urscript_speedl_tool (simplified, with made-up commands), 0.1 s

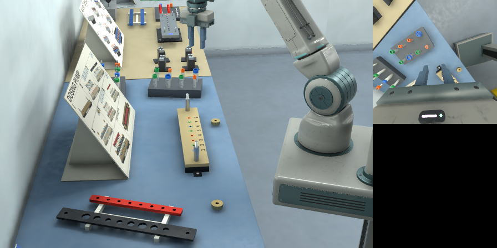R 31 620 1724, 1 100 1, 87 0 -50, 33. Base. Camera 844, -1 48 88, 100 1 0

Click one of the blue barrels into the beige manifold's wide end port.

speedl(in_tool([0.015, -0.209, 0.121, 0.01, 0.01, -0.75]), a=5)
rq_move(179)
set_base([0.000, 0.000, 0.00])
